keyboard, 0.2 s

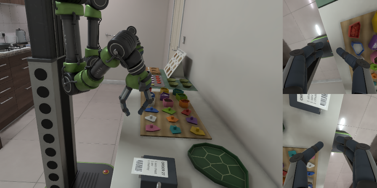R -8 298 624, -10 99 -3, -96 -10 -25, 31, tips 0 -25 145, 12 24 147, -12 24 147. L -27 298 1384, -9 100 4, 92 10 -38, 31, tips 0 25 145, 12 -23 147, -12 -23 147. Base. Camera 1353, 2 35 94, 100 -6 0

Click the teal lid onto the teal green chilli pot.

R> x1 L> d8 s19 e3 x1
